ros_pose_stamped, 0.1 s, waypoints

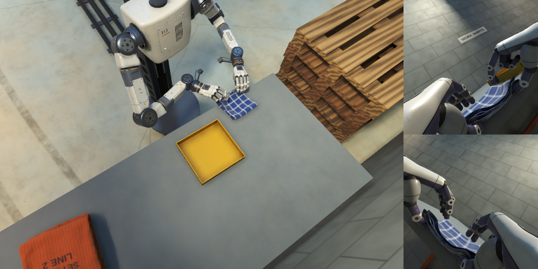R 436 75 829, 71 28 -64, 60 24 77, 37, tips 15 21 124, 24 75 125, 7 72 125, -10 40 66, -21 39 60. L 451 180 830, 60 -48 -64, -50 41 -77, 38, tips 15 -21 124, 21 -73 126, 4 -75 125, -12 -73 121, -28 -79 109. Base. Camera 878 -531 2006, -28 29 -91, 68 73 2
right_pose: {position: {x: 0.4360, y: 0.0748, z: 0.8293}, orientation: {x: 0.510, y: 0.749, z: 0.349, w: 0.239}}
right_gripper: {position: 0.0373}
right_thumb: {thumb_x: 0.0153, thumb_y: 0.0213, thumb_z: 0.1244}
right_index: {index_x: 0.0237, index_y: 0.0749, index_z: 0.1252}
right_middle: {middle_x: 0.0065, middle_y: 0.0723, middle_z: 0.1254}
right_ring: {ring_x: -0.0097, ring_y: 0.0398, ring_z: 0.0658}
right_little: {little_x: -0.0214, little_y: 0.0386, little_z: 0.0595}
left_pose: {position: {x: 0.4515, y: 0.1804, z: 0.8296}, orientation: {x: -0.390, y: 0.818, z: -0.380, w: 0.185}}
left_gripper: {position: 0.0382}
left_thumb: {thumb_x: 0.0150, thumb_y: -0.0207, thumb_z: 0.1245}
left_index: {index_x: 0.0206, index_y: -0.0730, index_z: 0.1257}
left_middle: {middle_x: 0.0042, middle_y: -0.0749, middle_z: 0.1253}
left_ring: {ring_x: -0.0123, ring_y: -0.0731, ring_z: 0.1215}
left_little: {little_x: -0.0276, little_y: -0.0795, little_z: 0.1093}
base: {forward: 0.0000, left: 0.0000, turn_left: 0.000}

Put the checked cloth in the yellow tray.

right_pose: {position: {x: 0.4351, y: 0.0742, z: 0.8278}, orientation: {x: 0.510, y: 0.751, z: 0.346, w: 0.235}}
right_gripper: {position: 0.0365}
right_thumb: {thumb_x: 0.0152, thumb_y: 0.0223, thumb_z: 0.1244}
right_index: {index_x: 0.0237, index_y: 0.0709, index_z: 0.1252}
right_middle: {middle_x: 0.0065, middle_y: 0.0701, middle_z: 0.1255}
right_ring: {ring_x: -0.0098, ring_y: 0.0397, ring_z: 0.0658}
right_little: {little_x: -0.0212, little_y: 0.0393, little_z: 0.0584}
left_pose: {position: {x: 0.4511, y: 0.1812, z: 0.8278}, orientation: {x: -0.392, y: 0.819, z: -0.378, w: 0.180}}
left_gripper: {position: 0.0350}
left_thumb: {thumb_x: 0.0148, thumb_y: -0.0230, thumb_z: 0.1244}
left_index: {index_x: 0.0206, index_y: -0.0701, index_z: 0.1257}
left_middle: {middle_x: 0.0042, middle_y: -0.0710, middle_z: 0.1254}
left_ring: {ring_x: -0.0123, ring_y: -0.0711, ring_z: 0.1215}
left_little: {little_x: -0.0274, little_y: -0.0732, little_z: 0.1096}
base: {forward: 0.0000, left: 0.0000, turn_left: 0.001}
